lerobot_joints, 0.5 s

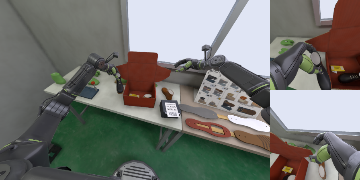R joints 86 42 -83 60 116 -39 26, 699 -201 271, 8 76 -64, 99 -10 0, 51, tips 15 14 124, 24 80 125, 6 80 125, -10 40 66, -22 39 59. L joints 56 35 -36 90 44 -80 60, 625 210 213, 10 -40 -91, -94 -35 5, 56, tips 14 -6 125, 24 -76 125, 6 -78 125, -10 -42 56, -22 -42 51. Torso joints 436. Base. Camera 106 11 607, 70 10 -70, 14 -99 0
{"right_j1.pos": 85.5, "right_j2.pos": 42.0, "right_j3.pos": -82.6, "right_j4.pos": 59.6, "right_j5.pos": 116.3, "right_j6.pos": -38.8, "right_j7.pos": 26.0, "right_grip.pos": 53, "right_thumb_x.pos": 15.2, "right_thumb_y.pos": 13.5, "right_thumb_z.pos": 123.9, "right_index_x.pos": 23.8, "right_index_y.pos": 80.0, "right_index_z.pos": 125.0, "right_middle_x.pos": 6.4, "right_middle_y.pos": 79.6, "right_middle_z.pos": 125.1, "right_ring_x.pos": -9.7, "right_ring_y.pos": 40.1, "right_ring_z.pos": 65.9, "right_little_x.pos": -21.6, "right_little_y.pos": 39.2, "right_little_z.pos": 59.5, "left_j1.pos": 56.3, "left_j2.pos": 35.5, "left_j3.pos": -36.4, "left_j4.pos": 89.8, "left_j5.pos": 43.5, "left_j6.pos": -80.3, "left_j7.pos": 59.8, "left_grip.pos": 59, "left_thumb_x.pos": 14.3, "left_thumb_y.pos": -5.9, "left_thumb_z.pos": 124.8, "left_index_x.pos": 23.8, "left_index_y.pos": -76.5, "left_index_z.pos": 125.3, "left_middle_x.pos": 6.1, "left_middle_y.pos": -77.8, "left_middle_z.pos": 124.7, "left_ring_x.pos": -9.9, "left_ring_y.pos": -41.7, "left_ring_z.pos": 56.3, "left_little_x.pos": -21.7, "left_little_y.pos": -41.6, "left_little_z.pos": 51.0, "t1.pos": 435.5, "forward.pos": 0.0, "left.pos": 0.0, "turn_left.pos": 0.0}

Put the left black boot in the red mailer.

{"right_j1.pos": 85.5, "right_j2.pos": 42.1, "right_j3.pos": -82.6, "right_j4.pos": 59.6, "right_j5.pos": 116.3, "right_j6.pos": -38.7, "right_j7.pos": 26.0, "right_grip.pos": 53, "right_thumb_x.pos": 15.4, "right_thumb_y.pos": 13.8, "right_thumb_z.pos": 123.9, "right_index_x.pos": 23.7, "right_index_y.pos": 79.8, "right_index_z.pos": 124.9, "right_middle_x.pos": 6.3, "right_middle_y.pos": 79.6, "right_middle_z.pos": 125.0, "right_ring_x.pos": -9.7, "right_ring_y.pos": 40.2, "right_ring_z.pos": 66.0, "right_little_x.pos": -20.9, "right_little_y.pos": 39.5, "right_little_z.pos": 58.7, "left_j1.pos": 60.3, "left_j2.pos": 23.7, "left_j3.pos": -43.8, "left_j4.pos": 91.0, "left_j5.pos": 24.8, "left_j6.pos": -95.3, "left_j7.pos": 87.8, "left_grip.pos": 43, "left_thumb_x.pos": 16.5, "left_thumb_y.pos": -33.0, "left_thumb_z.pos": 121.9, "left_index_x.pos": 22.0, "left_index_y.pos": -63.3, "left_index_z.pos": 122.5, "left_middle_x.pos": 6.1, "left_middle_y.pos": -65.2, "left_middle_z.pos": 121.3, "left_ring_x.pos": -10.0, "left_ring_y.pos": -43.2, "left_ring_z.pos": 55.6, "left_little_x.pos": -21.0, "left_little_y.pos": -40.8, "left_little_z.pos": 51.5, "t1.pos": 435.8, "forward.pos": 0.0, "left.pos": 0.0, "turn_left.pos": 0.0}
